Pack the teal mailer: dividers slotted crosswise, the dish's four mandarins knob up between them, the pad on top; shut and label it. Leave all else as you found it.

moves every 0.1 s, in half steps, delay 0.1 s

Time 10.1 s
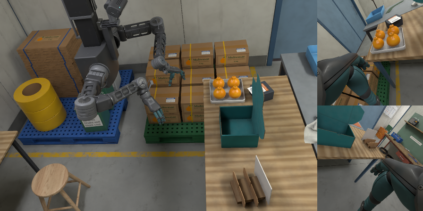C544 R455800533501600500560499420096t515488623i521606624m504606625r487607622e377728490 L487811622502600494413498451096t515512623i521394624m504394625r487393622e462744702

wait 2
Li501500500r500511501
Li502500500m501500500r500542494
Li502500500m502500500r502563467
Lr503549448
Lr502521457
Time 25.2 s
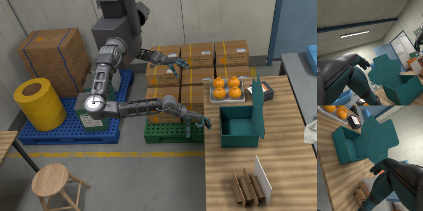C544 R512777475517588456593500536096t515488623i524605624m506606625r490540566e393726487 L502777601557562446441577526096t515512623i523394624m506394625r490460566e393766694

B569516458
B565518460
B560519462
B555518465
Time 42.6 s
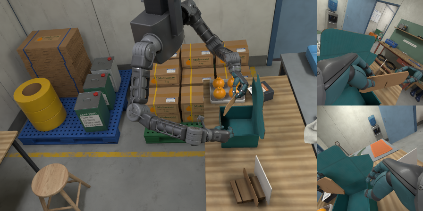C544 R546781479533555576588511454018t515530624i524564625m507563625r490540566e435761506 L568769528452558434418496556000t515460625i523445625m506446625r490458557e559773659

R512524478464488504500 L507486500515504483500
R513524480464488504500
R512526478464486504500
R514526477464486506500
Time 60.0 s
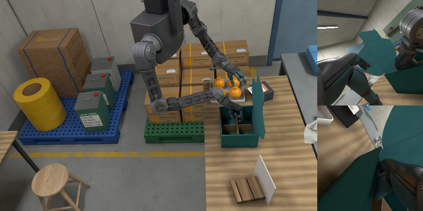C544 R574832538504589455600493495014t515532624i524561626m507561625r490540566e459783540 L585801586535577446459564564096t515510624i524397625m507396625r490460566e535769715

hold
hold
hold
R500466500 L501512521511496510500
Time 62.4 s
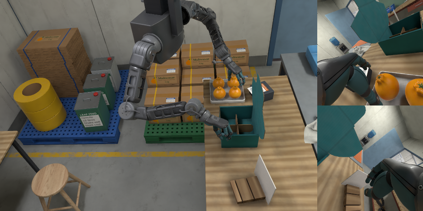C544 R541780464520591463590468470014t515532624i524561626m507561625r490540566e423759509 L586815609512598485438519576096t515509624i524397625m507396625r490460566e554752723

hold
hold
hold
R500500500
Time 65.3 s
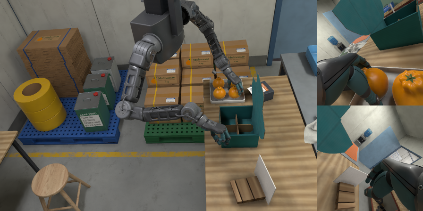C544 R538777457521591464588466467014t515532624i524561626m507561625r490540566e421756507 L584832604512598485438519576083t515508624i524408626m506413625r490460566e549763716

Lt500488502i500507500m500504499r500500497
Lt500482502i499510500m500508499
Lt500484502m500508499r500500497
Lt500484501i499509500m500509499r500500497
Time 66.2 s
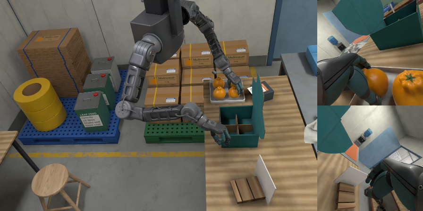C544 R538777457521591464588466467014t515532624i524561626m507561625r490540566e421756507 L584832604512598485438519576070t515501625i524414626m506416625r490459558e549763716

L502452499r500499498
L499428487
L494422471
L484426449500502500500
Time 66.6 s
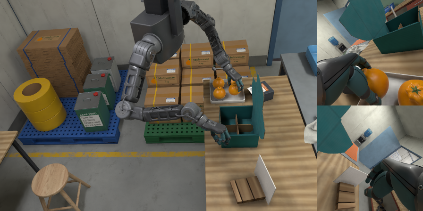C544 R538777457522591464588466467014t515532624i524561626m507561625r490540566e421756507 L584823602512598485438519576070t515501625i524415626m506417625r490458556e551760717

L481428432500504500500
L480434416500504500500
L481438406500504500500
L484446404500504500500e521538406
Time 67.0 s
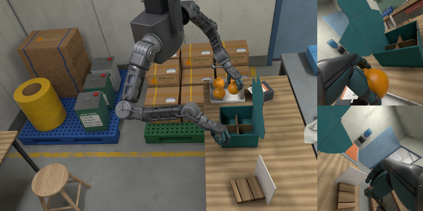C544 R538777457521591464588466467014t515532624i524561626m507561625r490540566e421756507 L580809588512598485439519577070t515501625i524415626m506417625r490458556e555765708

L489454408500504500500e521528406
L495462409500504500500e518522406
L496468408498504501500e513518404
L499474404e512514403
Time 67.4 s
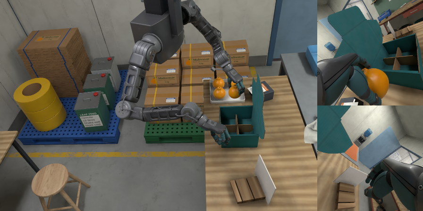C544 R538777457521591464588466467014t515532624i524561626m507561625r490540566e421756507 L578800569511598485442519579070t515501625i524415626m507417625r490458556e558772688

L501476400499504498500
L501478400499504498500
L503480404500506500500t501485501r500499499
L507488406
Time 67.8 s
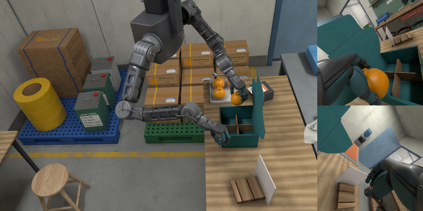C544 R538777456521591464588466467014t515532624i524561626m507561625r490540566e421756507 L577796549511598484444519580070t515501625i524415626m507417625r490458556e560773668

R500500500 L509492402500504500500
L511502398497504499500
L518512394497504499500
L525522397499504498500
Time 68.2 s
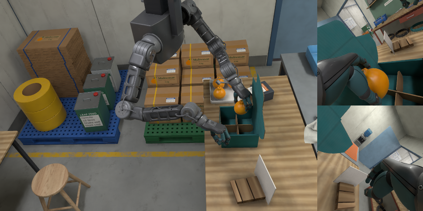C544 R538777456521591464588466467014t515532624i524561626m507561625r490540566e421756507 L579795528510598484446519582070t516501625i524415626m507417625r490457555e560770648

L526528399500504500500e506450409
L521524425e515450434
L514512463e513470468
hold
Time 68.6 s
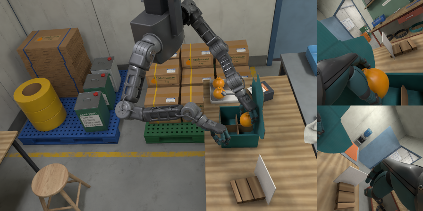C544 R538777456521591464588466467014t515532624i524561626m507561625r490540566e421756507 L583800510510598484448518583070t516501625i524415626m507417625r490457555e560762630

hold
hold
L501532502e507496503
L499566503e511490502
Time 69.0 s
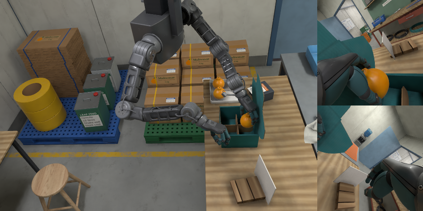C544 R538777457521591464588466467014t515532624i524561626m507561625r490540566e421756507 L583801510510598484448519583070t516501625i524415626m507417625r490457555e561761629

L502590503e514484496
L504588500e512480485
L507588500e505480478
L504582500e495484473
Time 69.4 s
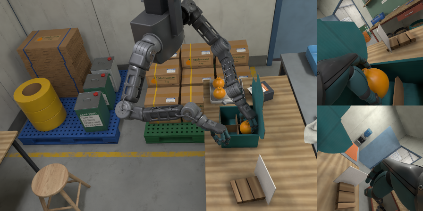C544 R538777457521591464588466467014t515532624i524561626m507561625r490540566e421756507 L584819510510598484448519583070t516501625i524415626m507417625r490457555e563758628

L503566501e490488473
L500548500e489492479
L502524499e494494487
hold
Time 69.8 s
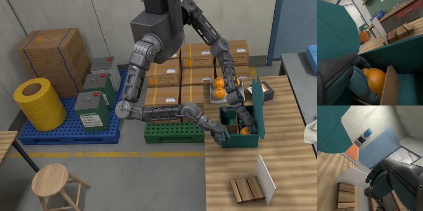C544 R538777457521591464588466467014t515532624i524561626m507561625r490540566e421756507 L585832510510598484448519583070t516501625i524415626m506417625r490457555e561755623

hold
hold
Lt500493501i500503500m500504500
Lt499500500i500501500m500501500
Lt500502500i500498500m500498500
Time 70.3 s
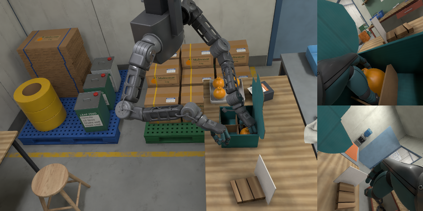C544 R538777457521591464588466467014t515532624i524561626m507561625r490540566e421756507 L585832510510598484448519583071t516501625i524414626m507416625r490457555e561755623

Lt500503500i500496500m500496500
Lt500505499i500490500m500488500r500501503
Lt500507499i500490500m500487500r500501505
Lt500505499r500501505
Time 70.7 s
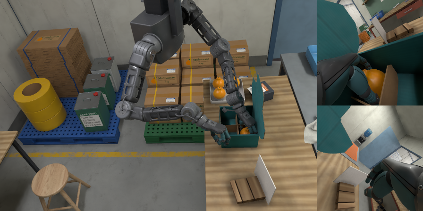C544 R538777457521591464588466467014t515532624i524561626m507561625r490540566e421756507 L585832510510598484448519583081t515506625i524409626m507411625r490457556e561755623

Lt500501500m499494500r500501505
Lt500497501i500499500m499496500r500501505
Lt500494501r500501504
Lm500497499r500501503
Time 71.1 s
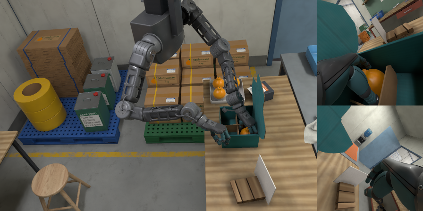C544 R538777457521591464588466467014t515532624i524561626m507561625r490540566e421756507 L584832510510598484448519583092t515509624i524402626m506402626r490459563e561755623

hold
hold
L501486502
L499468503m499499500
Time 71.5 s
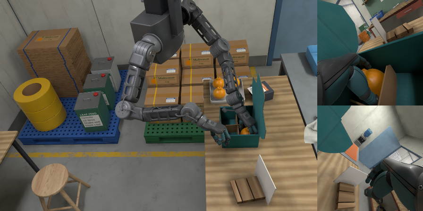C544 R538777457521591464588466467014t515532624i524561626m507561625r490540566e421756507 L584832510510598484448519583088t515504625i524402626m507400625r490460566e561755623

L499442503
L498424501
L494410502e542474521
L488408507m500501500e541472524
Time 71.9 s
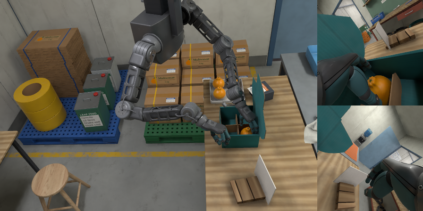C544 R538777457522591464588466467014t515532624i524561626m507561625r490540566e421756507 L584819511510598484448519583089t515504625i524402626m506400625r490460566e567753627

L485422528e542482540
L482442554500498500500e539494558
L479466582500496500500m500501500e537506578
L475478599500496500500e533510590
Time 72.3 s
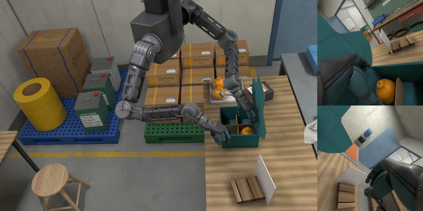C544 R538777457522591464588466467014t515532624i524561626m507561625r490540566e421756507 L581804518510598484447520583088t515504625i524402626m506401625r490460566e575749635

L472490610501496502500e527512599
L473494611e520510599
L474500604501496502500e513508591
L475504596e507506583
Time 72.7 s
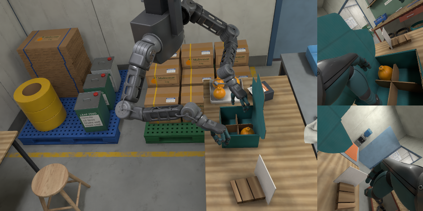C544 R538777457522591464588466467014t515532624i524561626m507561625r490540566e421756507 L576802540511598484445520581088t515504625i524402626m506401625r490460566e581751654

L476508593502496499500e504504581
L476510598502496499500e500500585
L476510600501496502500
L476510600501496502500
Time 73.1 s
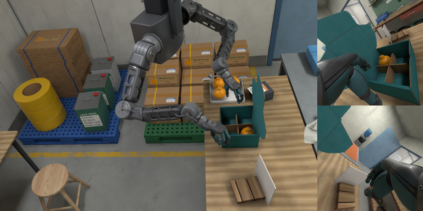C544 R538777457522591464588466467014t515532624i524561626m507561625r490540566e421756507 L571803560512598484443520580088t515504625i524402626m506401625r490460566e582752672

L476512598
L476512593500496500500
L475516596500496500500e484482583
L474520601
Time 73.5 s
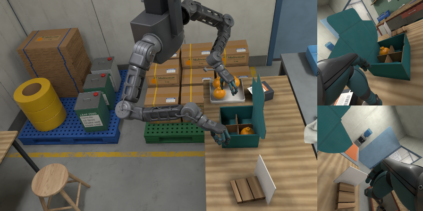C544 R538777457522591464588466467014t515532624i524561626m507561625r490540566e421756507 L567805580512598484441520578088t515504625i524402626m506401625r490460566e580751690

L476526605501496502500
L476530605501496502500
L474534601500496500500
L476532593
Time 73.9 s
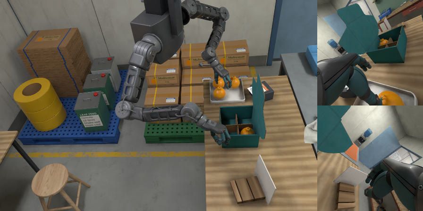C544 R538777457522591464588466467014t515532624i524561626m507561625r490540566e421756507 L562811602511598485439519577088t515504625i524402626m506401625r490460566e575746708

L485520559500498500500
L495508522
hold
hold
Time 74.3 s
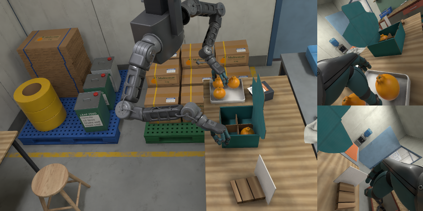C544 R538777456521591464588466467014t515532624i524561626m507561625r490540566e421756507 L559814612512598485438520576088t515504625i524402626m506401625r490460566e570741719

L493524488t500505499i500495499m500495500e506518480
L487546475
L487558472
L495558484
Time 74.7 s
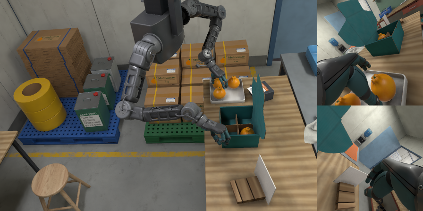C544 R538777457521591464588466467014t515532624i524561626m507561625r490540566e421756507 L558819609512598485438519576095t515508624i524398625m506398625r490460566e570744715

L504558491
L506554491
L505534492
hold
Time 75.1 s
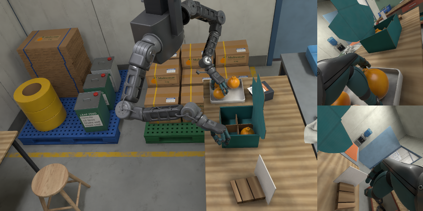C544 R538777456521591464588466467014t515532624i524561626m507561625r490540566e421756507 L558832606512598485438519576096t515509624i524397625m506397625r490460566e569751710

L501502502
hold
Lt500493501i500506501m500505500
Li500507500
Lt500494500i500506500m500505500
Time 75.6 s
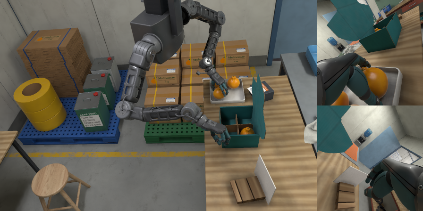C544 R538777457521591464588466467014t515532624i524561626m507561625r490540566e421756507 L558832606512598485438519576094t515507624i524399625m506398625r490460566e568752710

Lt500496500i500505500m500505500
Lt500496500i500506500m500505500
Lt500495500i500506500m500505500
Lt500495500i500505500m500505500
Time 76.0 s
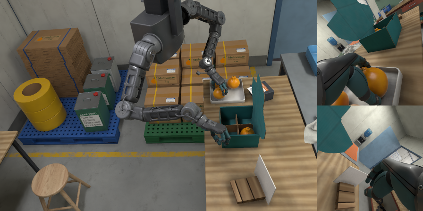C544 R538777457521591464588466467014t515532624i524561626m507561625r490540566e421756507 L558832606512598485438519576077t515499624i524409625m506406625r490460566e568752710

Lt500501500i500501500m500505500
Lt500501500m500505500
Lt500498500i500502500m501500500
Lt500490500i499505500m500502500r500500499
Lt500483501i499507501m500505500r500500497
Lt501480500i499510500m500508499
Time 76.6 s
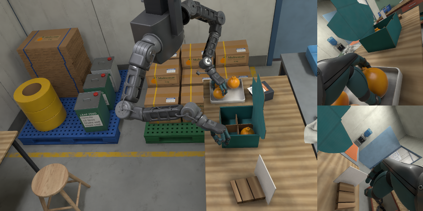C544 R538777457521591464588466467014t515532624i524561626m507561625r490540566e421756507 L558832606512598485438519576073t515498624i524410625m506410625r490460565e569752710

Lr500500497
Li499511500m500509499r500500497
hold
Lr500500497
L500494500
L500468500r500499497
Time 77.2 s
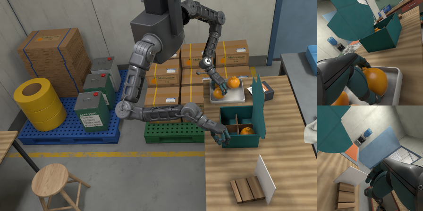C544 R538777457521591464588466467014t515532624i524561626m507561625r490540566e421756507 L558832606512598485438519576070t515496625i524412625m506412625r490460560e568752710

L501440494e513478506
L502424480e520480494
L502424461500502500500t501482499r500499499
L501428438
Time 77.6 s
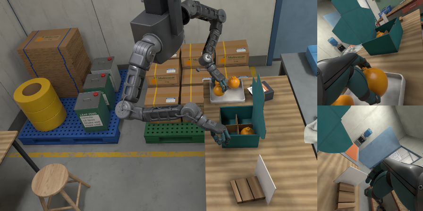C544 R538777457522591464588466467014t515532624i524561626m507561625r490540566e421756507 L558823605512598485438519576069t515496625i524412625m506412625r490459557e571749710

L501432423500504500500
L502436409r500499499
L501440405500504500500e527522412
L501450405500504500500e524518407
